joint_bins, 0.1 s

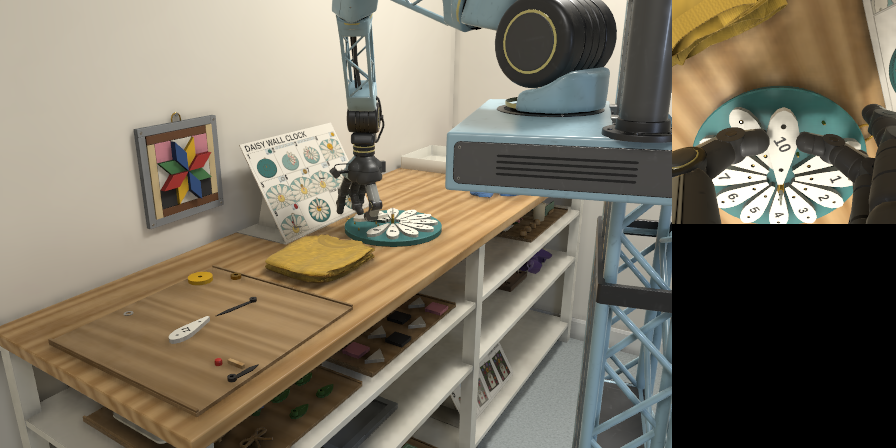R joints 29 66 -23 91 44 31 -35, 560 -506 59, 2 -1 -100, 72 -69 2, 27, tips 0 -27 158, 30 95 176, 0 23 161, -30 95 177. Torso joints 744. Base. Camera 4 1023 583, 37 -87 -32, -93 -38 -3

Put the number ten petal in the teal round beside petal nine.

128 129 128 127 128 128 128 20 128 128 128 128 128 128 128 128 128 128 128 128 128 128 128 128
